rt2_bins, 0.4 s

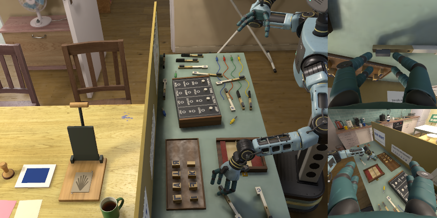R 361 88 483, 30 87 -39, 94 -33 -4, 112, tips 19 -66 131, 19 66 131, -19 66 131, -19 -66 131. L 424 661 41, 38 26 -89, -56 83 0, 42, tips 19 29 131, 19 -29 131, -19 -29 131, -19 29 131. Base. Camera 417 1523 1264, 19 -72 -67, -97 -22 -4

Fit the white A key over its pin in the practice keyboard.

0 128 128 128 128 128 128 0 128 128 128 128 128 128 128 128 128 128 128 128 128 128 126 128 128 128 158 128 128 128 128 128 128 128 128 128 128 128 128 128 128 128
